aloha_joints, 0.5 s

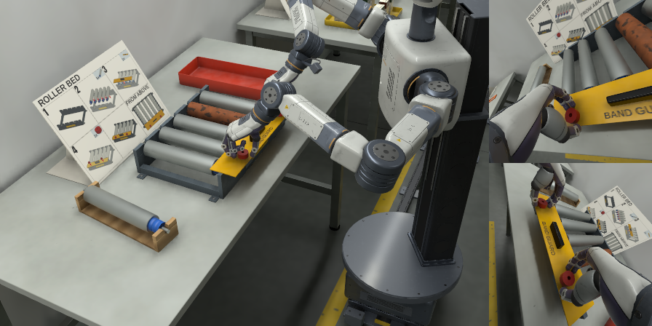R joints 120 23 -106 120 -106 69 -91, 469 8 110, 0 1 -100, 98 22 0, 37, tips 15 21 124, 24 72 125, 6 73 125, -10 40 66, -21 39 60. L joints 91 53 -78 105 69 -75 42, 594 213 110, 0 1 -100, -98 19 1, 36, tips 15 -21 125, 24 -72 125, 6 -73 125, -10 -41 66, -21 -39 59. Torso joints 568. Base. Camera 629 1476 1032, -2 -80 -60, -100 7 -5
[1.589, 0.921, -1.361, 1.837, 1.211, -1.307, 0.737, 0.38, 0.015, -0.021, 0.125, 0.024, -0.072, 0.125, 0.006, -0.073, 0.125, -0.010, -0.041, 0.066, -0.021, -0.039, 0.059, 2.092, 0.405, -1.845, 2.088, -1.844, 1.211, -1.581, 0.38, 0.015, 0.021, 0.124, 0.024, 0.072, 0.125, 0.006, 0.073, 0.125, -0.010, 0.040, 0.066, -0.021, 0.039, 0.060, 0.568, 0.000, 0.000, 0.000]

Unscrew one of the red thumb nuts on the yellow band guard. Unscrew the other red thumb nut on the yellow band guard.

[1.486, 0.862, -1.207, 1.480, 1.839, -1.323, -0.584, 0.38, 0.015, -0.021, 0.125, 0.024, -0.072, 0.125, 0.006, -0.072, 0.125, -0.010, -0.040, 0.066, -0.021, -0.039, 0.059, 2.110, 0.090, -1.859, 1.811, -1.529, 1.712, -0.767, 0.38, 0.015, 0.020, 0.124, 0.024, 0.072, 0.125, 0.006, 0.073, 0.125, -0.010, 0.040, 0.065, -0.021, 0.039, 0.060, 0.568, 0.000, 0.000, 0.000]
